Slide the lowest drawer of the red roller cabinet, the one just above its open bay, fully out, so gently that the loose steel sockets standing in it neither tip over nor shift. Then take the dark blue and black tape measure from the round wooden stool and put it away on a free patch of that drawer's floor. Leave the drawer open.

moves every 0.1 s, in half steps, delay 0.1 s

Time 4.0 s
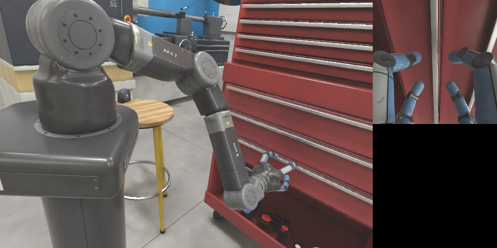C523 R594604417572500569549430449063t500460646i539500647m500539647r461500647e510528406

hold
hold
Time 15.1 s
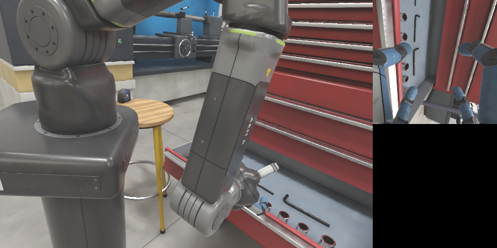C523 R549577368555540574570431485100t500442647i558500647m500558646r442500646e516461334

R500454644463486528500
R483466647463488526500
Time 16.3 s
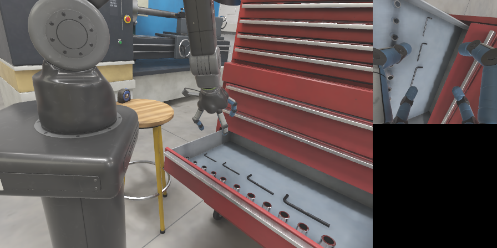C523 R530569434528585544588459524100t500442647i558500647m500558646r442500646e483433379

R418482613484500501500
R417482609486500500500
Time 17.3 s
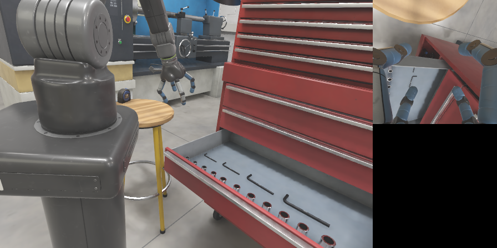C523 R493560477527591531589464529100t500442647i558500647m500558646r442500646e452435401

R377472587499500501500
R374472581
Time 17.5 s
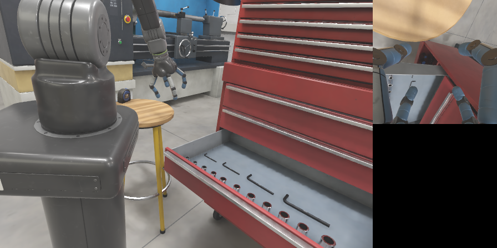C523 R486559482526591531589464529100t500442647i558500647m500558646r442500646e450436402

R372472578500498503500
R370472574501498504500
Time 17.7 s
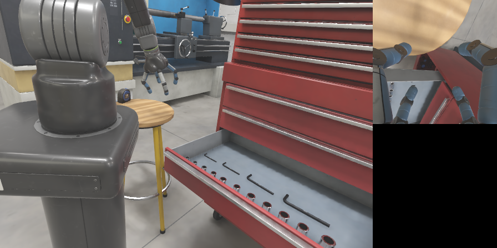C523 R473556490526592531589465529100t500442647i558500647m500558646r442500646e443438404

R369474570
R366476567503500506500
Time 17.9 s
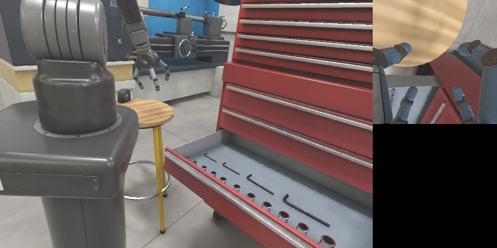C523 R463554496525592531589466529100t500442647i558500647m500558646r442500646e439440406

R364480565503500506500
R363482564504498507500
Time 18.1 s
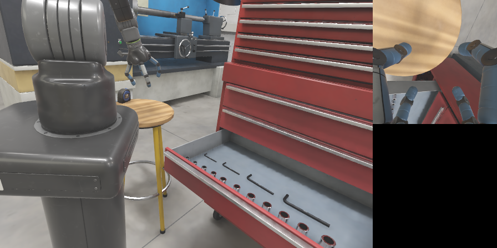C523 R453552502523592532590467529100t500442647i558500647m500558646r442500646e435442407

R362490563504498507500
R363500564506498508500
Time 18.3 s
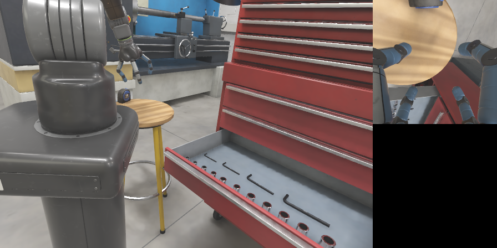C523 R442551507522592533590468529100t500442647i558500647m500558646r442500646e431444409

R377520561506498508500
R400544558
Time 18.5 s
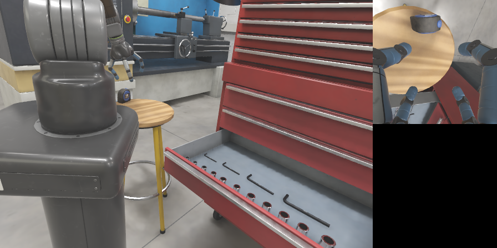C523 R431551513519592534591470529100t500442647i558500647m500558646r442500646e428448412

R429560548506498506500
R459562535
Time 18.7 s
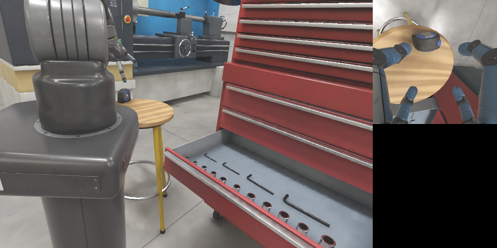C523 R425556517518592535591471529100t500442647i558500647m500558646r442500646e425454416

R482550521
R494530511501500501500
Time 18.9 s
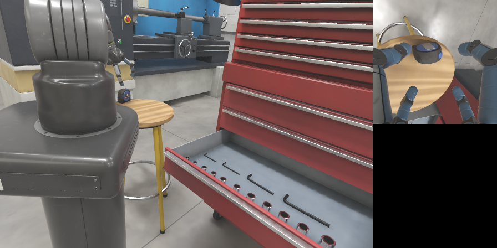C523 R423559519517592536591471529100t500442647i558500647m500558646r442500646e424456417

hold
hold
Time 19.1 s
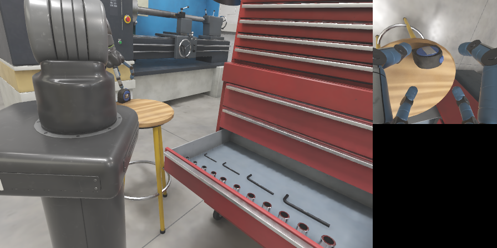C523 R422562520517592536591472529100t500442647i558500647m500558646r442500646e423459419

hold
hold
R506512500500496500500t500505500i495500500m500495500r505500500
